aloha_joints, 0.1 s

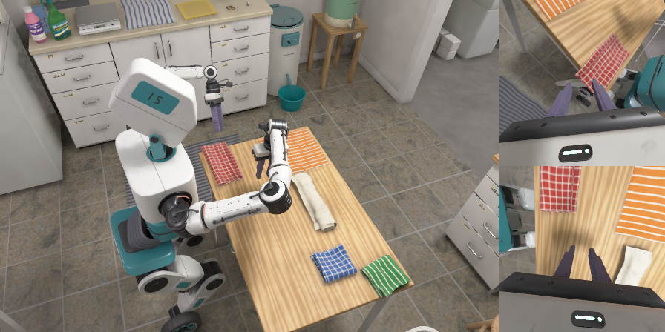R joints 113 25 -100 91 119 -90 -19, 433 -79 911, -14 7 -99, 98 -12 -14, 34. L joints 105 75 -104 96 129 -85 -19, 401 303 861, -13 -56 -82, -58 -63 52, 50. Torso joints 227. Base. Camera -67 -938 2077, 30 59 -75, 89 -45 1
[1.828, 1.310, -1.815, 1.681, 2.246, -1.490, -0.329, 0.39, 1.966, 0.445, -1.741, 1.584, 2.078, -1.574, -0.340, 0.27, 0.227, 0.000, 0.000, 0.000]

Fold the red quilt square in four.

[1.786, 1.376, -1.826, 1.697, 2.303, -1.445, -0.272, 0.41, 1.966, 0.445, -1.741, 1.584, 2.078, -1.574, -0.340, 0.27, 0.227, 0.000, 0.000, 0.000]
